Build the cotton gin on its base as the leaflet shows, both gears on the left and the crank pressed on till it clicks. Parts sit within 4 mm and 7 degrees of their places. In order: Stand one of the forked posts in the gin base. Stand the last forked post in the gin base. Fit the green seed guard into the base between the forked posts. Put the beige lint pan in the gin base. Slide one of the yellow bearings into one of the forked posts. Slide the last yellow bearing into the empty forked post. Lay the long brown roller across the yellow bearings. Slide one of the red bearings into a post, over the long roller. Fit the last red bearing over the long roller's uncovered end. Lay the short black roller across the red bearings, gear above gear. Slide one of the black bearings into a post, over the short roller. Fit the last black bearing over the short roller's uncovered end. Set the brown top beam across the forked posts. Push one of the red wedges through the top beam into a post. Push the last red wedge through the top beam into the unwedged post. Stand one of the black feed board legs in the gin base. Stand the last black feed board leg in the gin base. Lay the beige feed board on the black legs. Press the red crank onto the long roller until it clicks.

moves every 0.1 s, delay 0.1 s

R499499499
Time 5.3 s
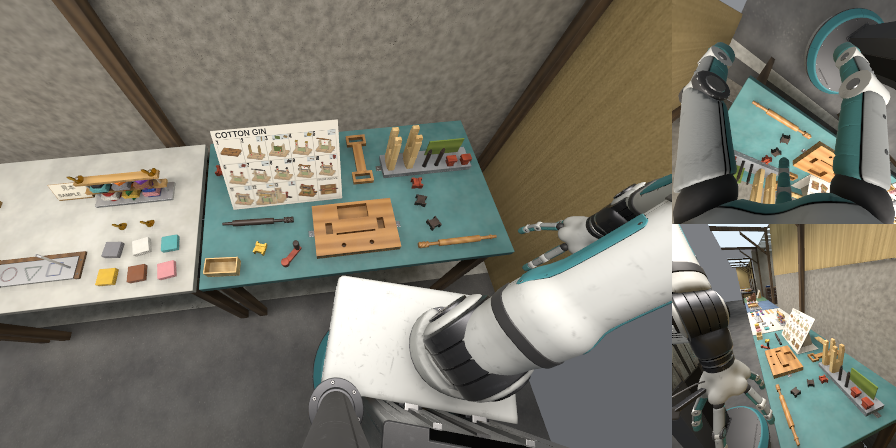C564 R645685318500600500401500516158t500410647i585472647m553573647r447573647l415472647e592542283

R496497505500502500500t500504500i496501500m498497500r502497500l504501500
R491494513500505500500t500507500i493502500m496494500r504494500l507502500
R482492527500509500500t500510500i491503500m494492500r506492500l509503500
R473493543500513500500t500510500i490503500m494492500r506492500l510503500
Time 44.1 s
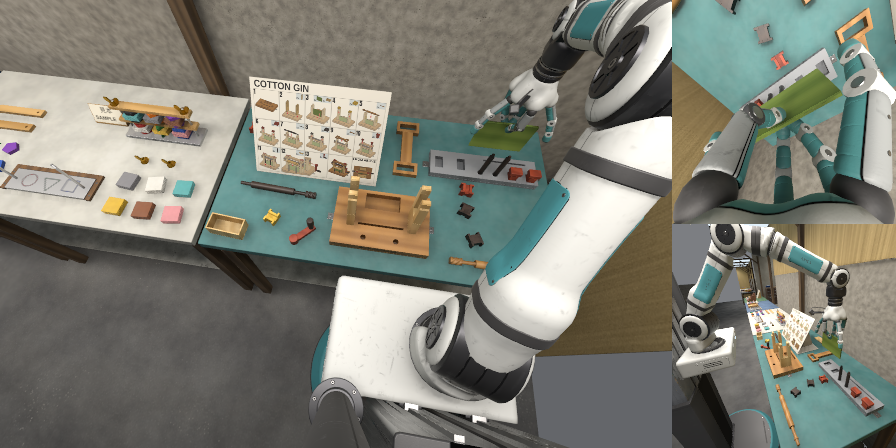C564 R609644388501600501515499599002t500490646i589471645m506507647r494507647l411471645e572544303

R445480468
R444482468
R444485467
R444487467
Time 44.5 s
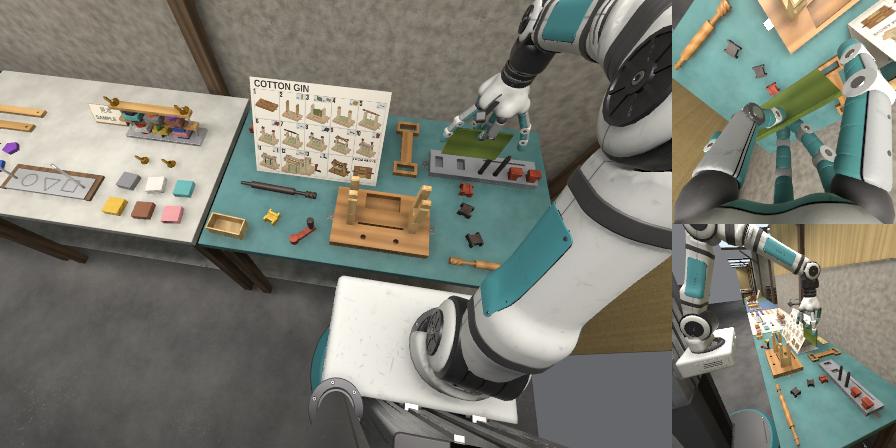C564 R585636374501600501515499599002t500490646i589471645m506507647r494507647l411471645e560533286

R444488467
R444491467
R443494467
R443499467
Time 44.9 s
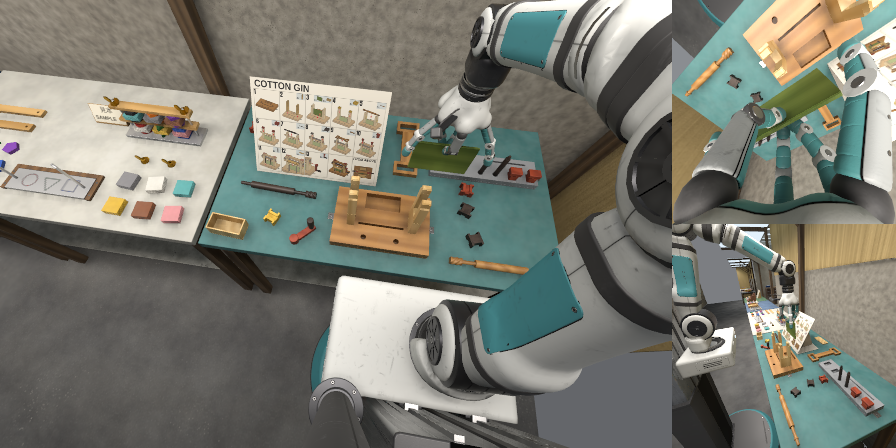C564 R560631359501600501515499599002t500490646i589471645m506507647r494507647l411471645e552528268

R445505468m487486487r513486487
R455516474
R467527481499500502500
R482543490
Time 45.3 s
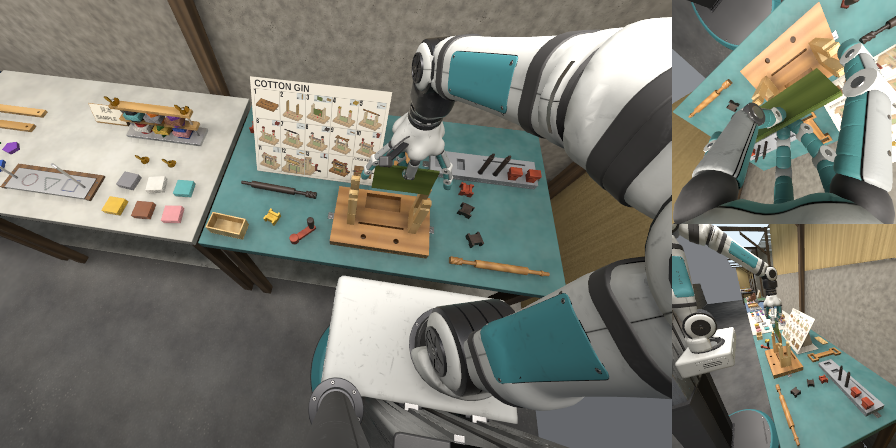C564 R538636347501600501515499599002t500490646i589471645m506507647r494507647l411471645e551527257

R495557497
R501564500
R501565501
R501559500
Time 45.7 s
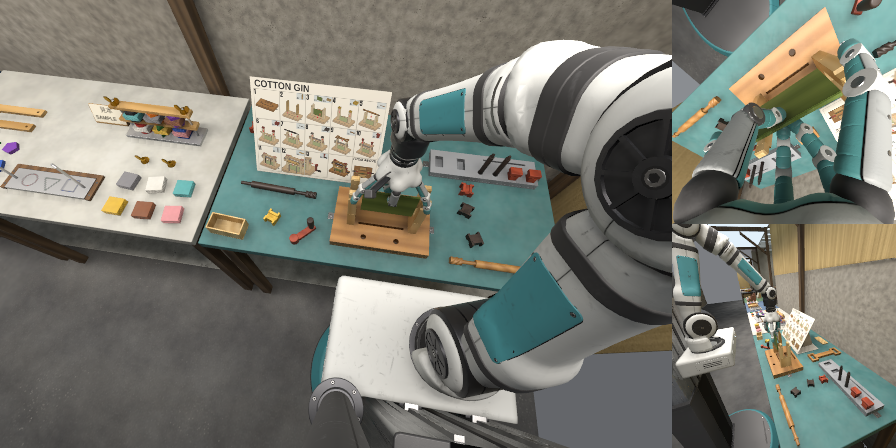C564 R535662345500600500515500599002t500491646i589472645m506507647r494507647l411471645e549528270

R501551499
R501535499
R501520499
R501509499
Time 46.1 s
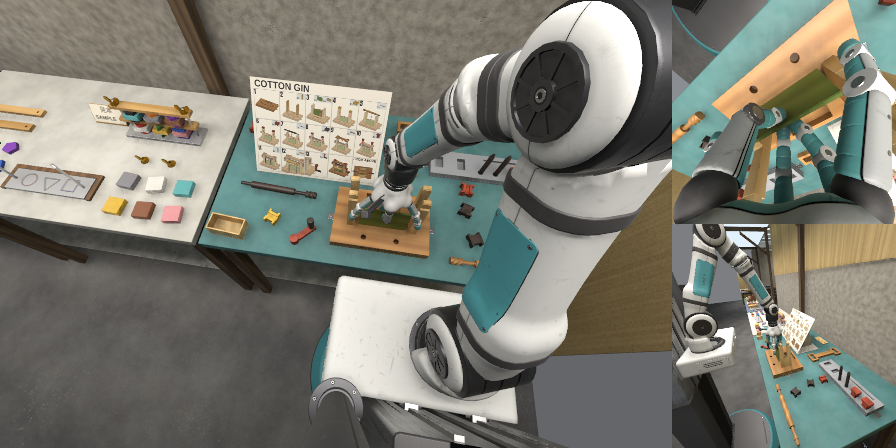C564 R535682345500600500515500599002t500491646i589472645m506507647r494507647l411471645e545534289

R501503499
R501500499
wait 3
R501499499
R502499499
hold
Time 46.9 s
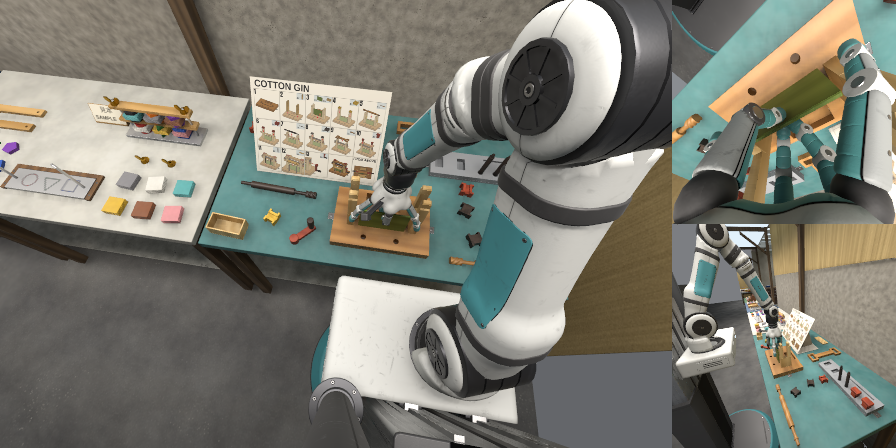C564 R535684345500600500515500599002t500491646i589472645m506507647r494507647l411471645e545535292

hold
hold
R503501503501500502500
R505503507501500504500
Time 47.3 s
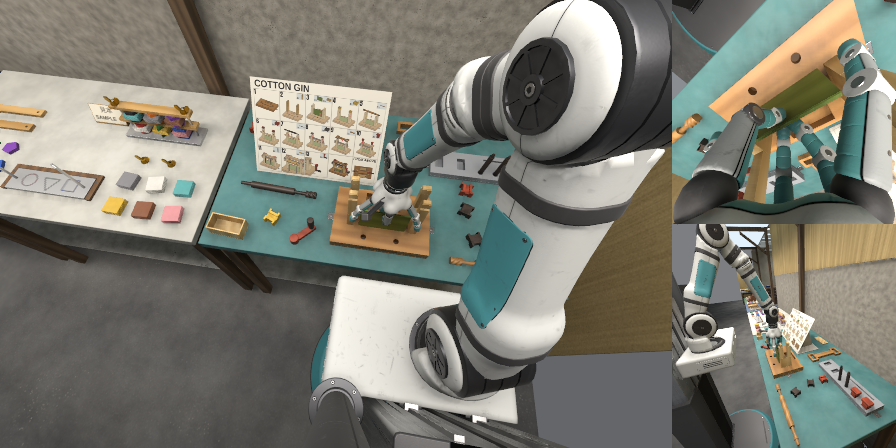C564 R535684345499600500515500599002t500491646i589472645m506507647r494507647l411471645e545535292

R505504506501500503500
R503504503501500502500
R502503500
R502503499
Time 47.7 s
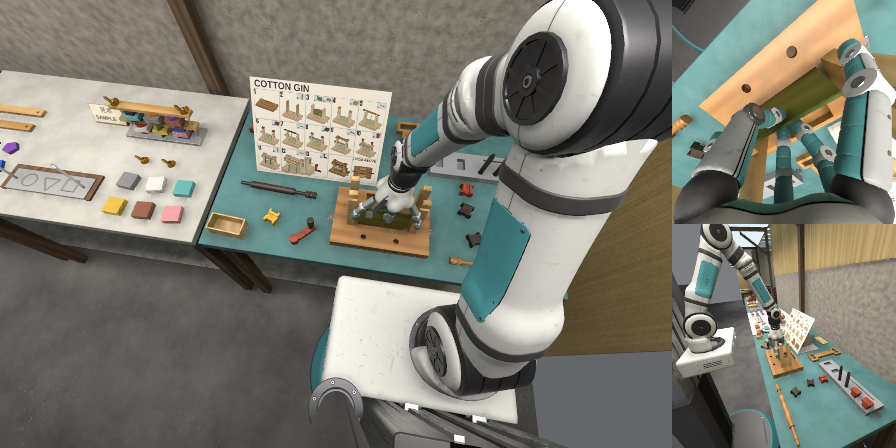C564 R537686348495600501515499599002t500491646i589472645m506507647r494507647l411471645e546536294

R502502499
R502501499500500499500
R500501499500500498500
R498502499500500497500
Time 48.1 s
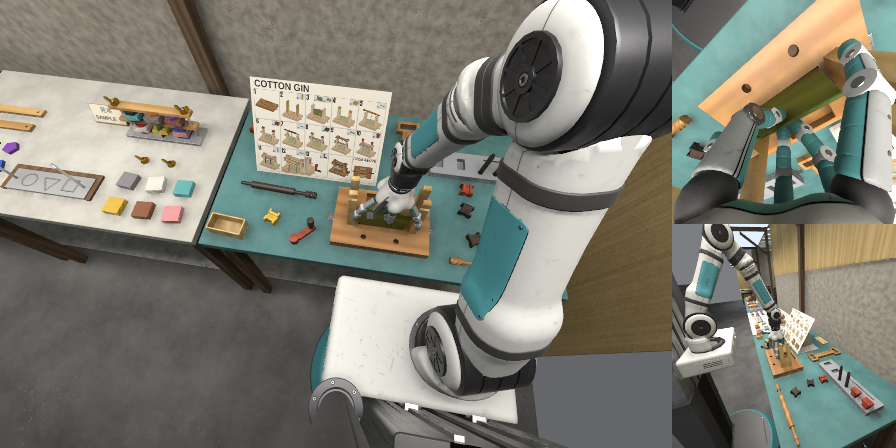C564 R537687348496600501515499599002t500491646i589472645m506507647r494507647l411471645e546536296

R498502499499500497500
R498502500499500497500
hold
R500500499
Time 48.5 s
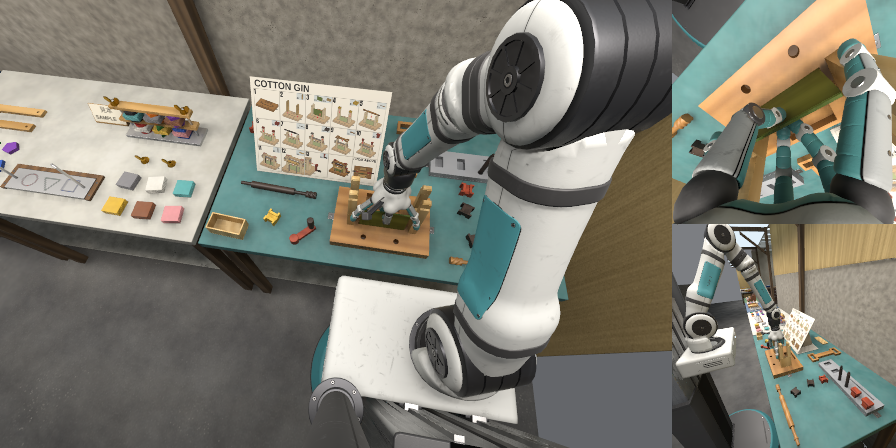C564 R536688348500600500515500599002t500491646i589472645m506507647r494507647l411471645e545537297

R501499498
hold
hold
hold
R501503499
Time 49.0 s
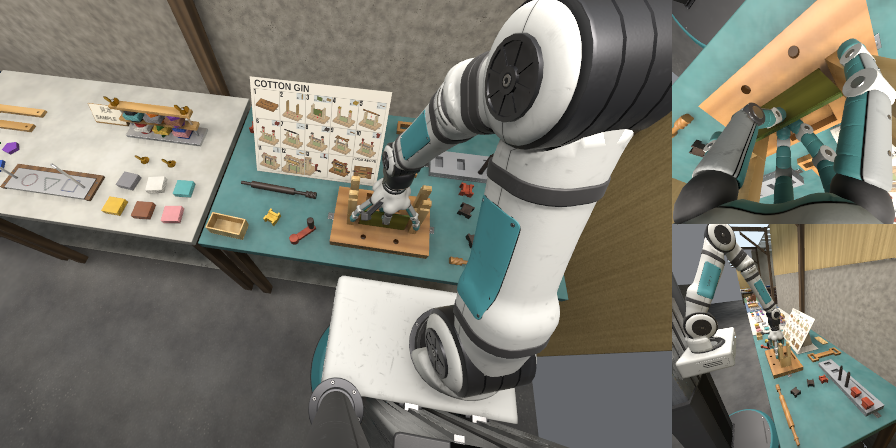C564 R536688348500600500515500599002t500491646i589472645m506507647r494507647l411471645e544537297

R501506499
R500507499
R500507499
hold
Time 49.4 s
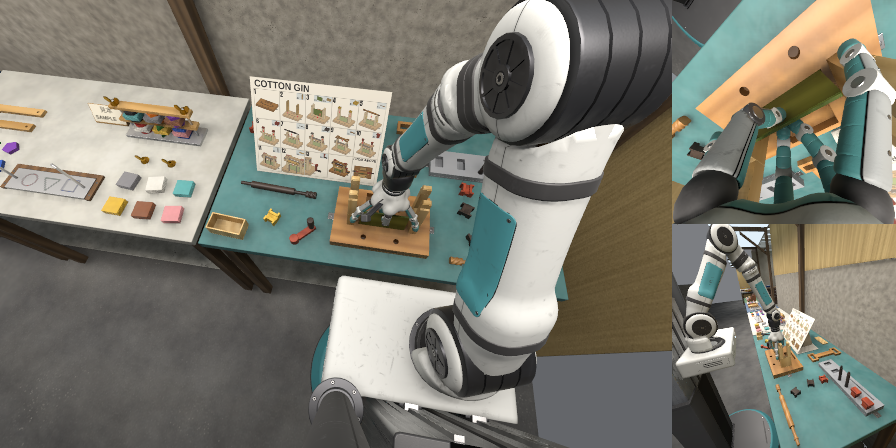C564 R536691348500600500515500599002t500491646i589472645m506507647r494507647l411471645e544539300

R501500499
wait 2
Rt500511493m489490491r511490491
Rt500491504i499500501m503508503r497508503l501500501
Rt500456509i498500501m525537508r475537508l502501501
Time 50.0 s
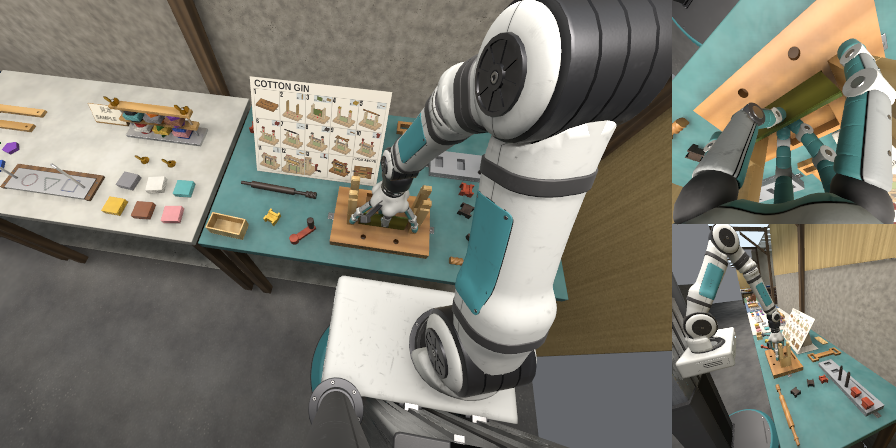C564 R536692348500600500515500599002t500490646i589472645m506507647r494507647l411471645e544539301

Rt500430505i497501502m541557503r459557503l503501502
Rt500437499m538552499r462552499l503501501
Rt500463494r476532495
Rt500480493m514519493r486519493
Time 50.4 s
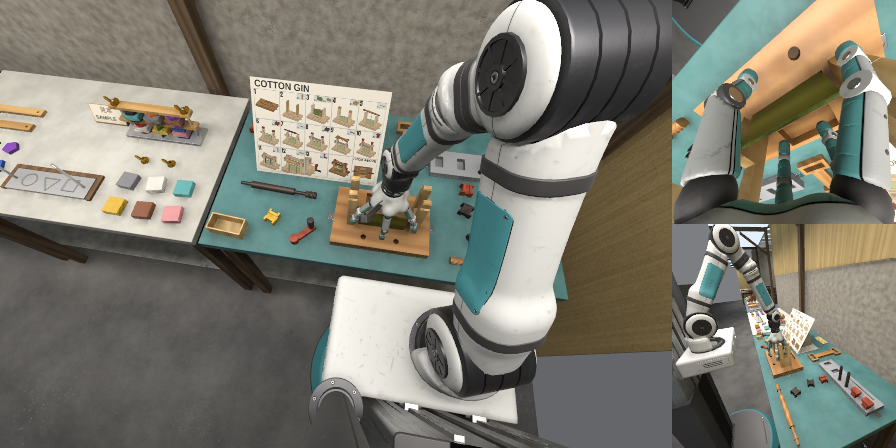C564 R536692348500600500515500599120t500429653i587472646m539554654r461554654l413472647e544539301

hold
hold
hold
hold
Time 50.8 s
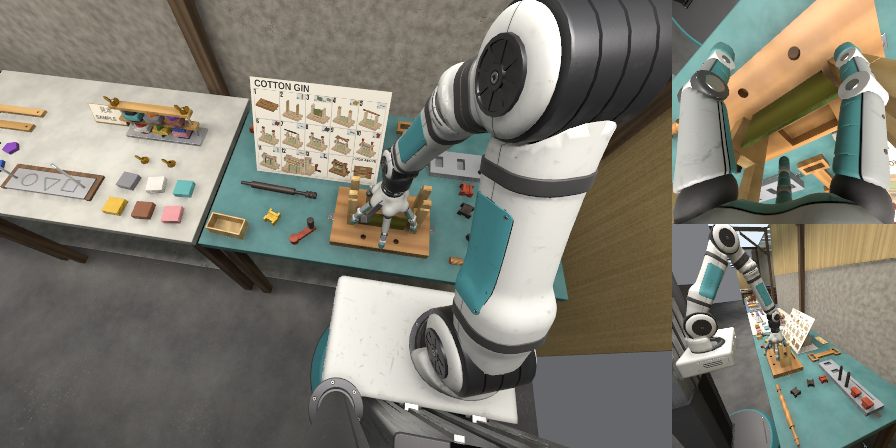C564 R536692348500600500515500599158t500409647i586472647m552572647r448572647l415472647e544539301

R501489499t500503501i499500500
R501477499t500507501i496501500m498497500r502497500l504501500
R501460499t500509500i492502500m496494500r504494500l507502500
R500446499t500510500i491503500m494492500r506492500l509503500
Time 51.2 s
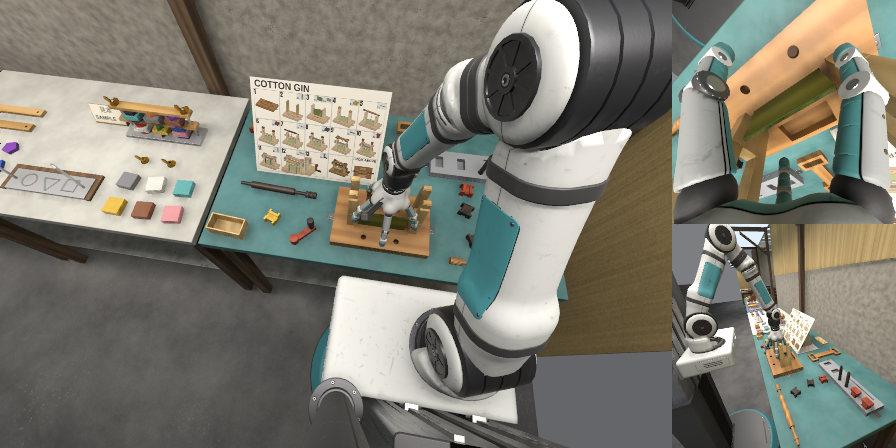C564 R536687348500600500515499599158t500412647i584473647m552572647r448572647l416473647e545537296

R498441498t500509499i490503499m494491499r506491499l510503499
R494444497500499500500t500508500i490503500m494491500r506491500l510503500
R478453493500497500500t500506500i490503500m494492500r506491500l510503500
R461465488499495500500t500505500i490503500m494492500r506491500l510504500
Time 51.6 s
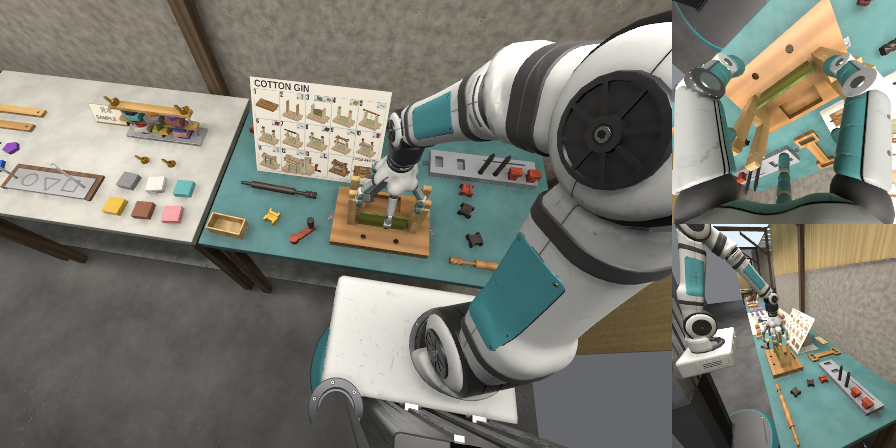C564 R534663348500600501515499599135t500424647i572477647m544561647r456561647l428476647e548529276

R449479486499493500500t500506500i490504500m494491500r507491500l511504500
R443490487500493500500t500507500i490504500m494491500r507491500l511504500
R440498488500492501500t500508500i496501500m498496500r503496500l504501500
R439503490499492501500t500508500i496501500m497496500r503496500l505501500
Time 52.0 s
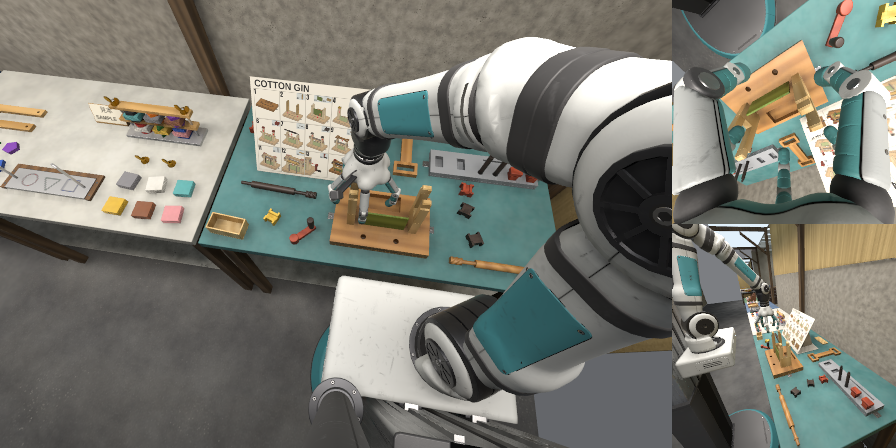C564 R513652343501600501506499600114t500431647i560481647m537551647r463551647l440481647e546528268

R440507492499492501500t500508500i497501500
R440511494500492501500t500501500i492503499m495493499r505493499l508503499
R440513496500492501500t500497500i499500500m499500500r500499500l501501500
R440515498500492501500t500499500i499500500m500501500
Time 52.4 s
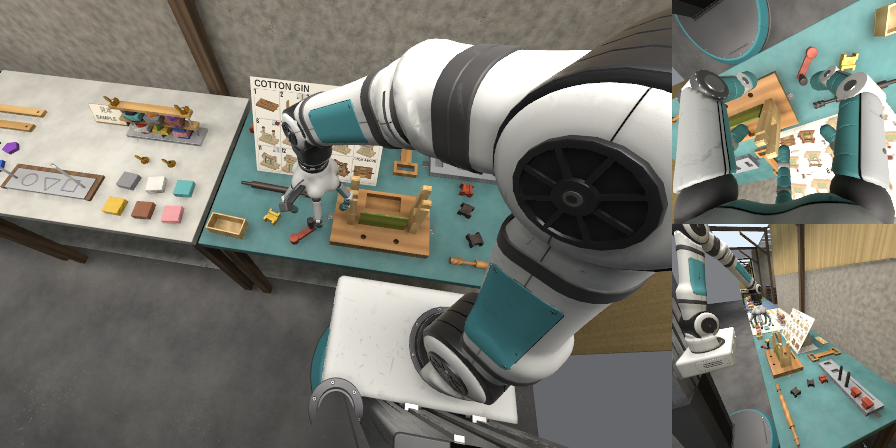C564 R487655339501600501493499600101t500440647i555482647m534547647r466546647l445482647e536530275

R440517501500492501500i499500500m499500500r500501500l499500500
R441519503500492501500t500510500i488504499m493490499r507491499l511503499
R442522505500492501500t500501500i501500500m501500500r500501500l499499500
R443523507500493502500t500501500i502499500m502502500r499502500l498499500
